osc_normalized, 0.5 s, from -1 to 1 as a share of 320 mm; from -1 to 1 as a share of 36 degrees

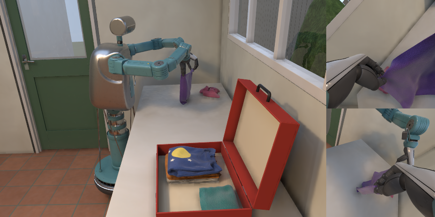R 512 -72 253, 0 0 -100, 12 99 0, 0, tips 15 38 126, 23 50 125, 5 51 126. L 601 112 237, -1 0 -100, -97 26 1, 2, tips 16 -41 122, 21 -58 125, 5 -59 125. Base. Camera 309 -1892 749, 3 92 -38, 100 -5 -5

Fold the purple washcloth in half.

[0.093, -0.139, 0.107, -0.013, 0.003, 0.235, 0.99, 0.000, 0.000, 0.000, 0.000, 0.000, 0.000, 0.000, 0.000, 0.000, -0.010, -0.078, 0.105, 0.005, -0.004, 0.146, 1.00, 0.000, 0.000, 0.000, 0.000, 0.000, 0.000, 0.000, 0.000, 0.000, 0.000, 0.000, 0.000]
